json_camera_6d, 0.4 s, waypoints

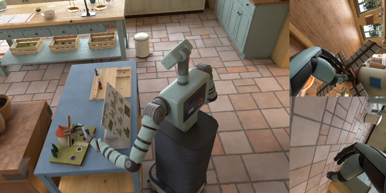R 578 58 2134, 82 33 46, -37 -30 88, 30, tips 13 18 105, 17 61 105, 4 60 106. L -457 219 1447, -96 6 28, 6 100 0, 19, tips 12 -20 105, 18 -51 105, 4 -52 105. Base. Camera 2134, -6 -73 -68
{"right": {"position": [0.578, 0.058, 2.134], "rotation": [-0.431, 0.894, 0.121, -0.370, -0.297, 0.880], "gripper": 0.030, "thumb": [0.013, 0.018, 0.105], "index": [0.017, 0.061, 0.105], "middle": [0.004, 0.060, 0.106]}, "left": {"position": [-0.457, 0.219, 1.447], "rotation": [0.277, -0.020, 0.961, 0.059, 0.998, 0.004], "gripper": 0.019, "thumb": [0.012, -0.020, 0.105], "index": [0.018, -0.051, 0.105], "middle": [0.004, -0.052, 0.105]}, "base": [0.000, 0.000, 0.000]}

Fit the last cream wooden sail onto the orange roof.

{"right": {"position": [0.578, 0.058, 2.134], "rotation": [-0.431, 0.894, 0.122, -0.370, -0.298, 0.880], "gripper": 0.030, "thumb": [0.013, 0.018, 0.105], "index": [0.017, 0.060, 0.105], "middle": [0.004, 0.060, 0.106]}, "left": {"position": [-0.468, 0.220, 1.450], "rotation": [0.274, -0.022, 0.962, 0.062, 0.998, 0.006], "gripper": 0.005, "thumb": [0.013, -0.033, 0.102], "index": [0.017, -0.043, 0.103], "middle": [0.004, -0.048, 0.104]}, "base": [0.000, 0.000, 0.000]}
